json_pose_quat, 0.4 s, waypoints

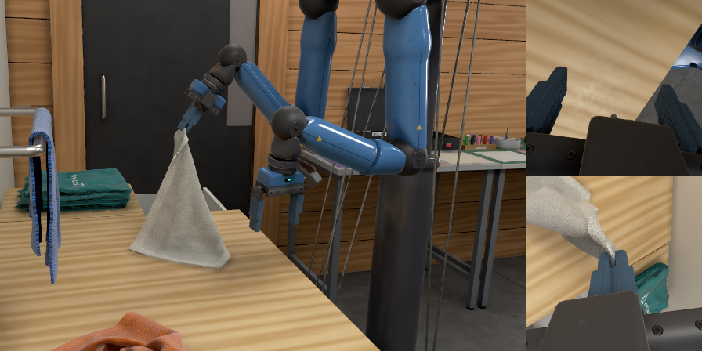R 466 -171 1130, 57 -3 -82, 82 0 57, 5. L 342 209 981, 4 -15 -99, -96 -28 0, 94. Base. Camera 791 1391 1384, -32 -92 -23, -95 32 4
{"right": {"position": [0.466, -0.171, 1.130], "rotation": [0.219, 0.678, 0.672, 0.202], "gripper": 0.005}, "left": {"position": [0.342, 0.209, 0.981], "rotation": [0.046, 0.798, -0.598, 0.060], "gripper": 0.094}, "base": [0.000, 0.000, 0.000]}

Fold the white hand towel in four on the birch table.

{"right": {"position": [0.466, -0.153, 1.130], "rotation": [0.219, 0.678, 0.672, 0.203], "gripper": 0.000}, "left": {"gripper": 0.093}, "base": [0.000, -0.017, 0.000]}
